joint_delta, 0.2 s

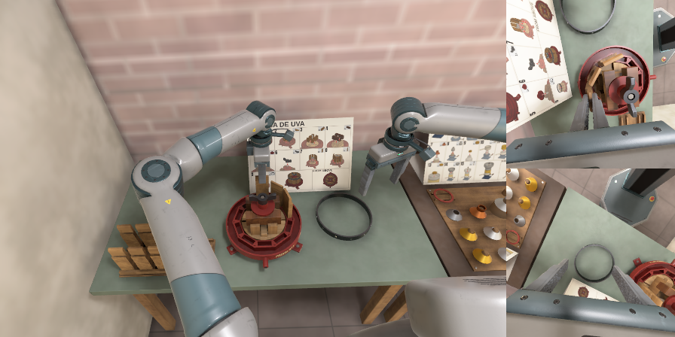R joints 110 43 -98 112 106 -90 54, 546 -210 248, 0 0 -100, -24 97 0, 108. L joints 103 25 -100 82 -78 87 -42, 682 134 205, 0 0 -100, -99 13 0, 9. Torso joints 651. Base. Camera 30 228 925, 70 -7 -71, -15 -99 -5

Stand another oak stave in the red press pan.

L494501498502495494501491 B500500500
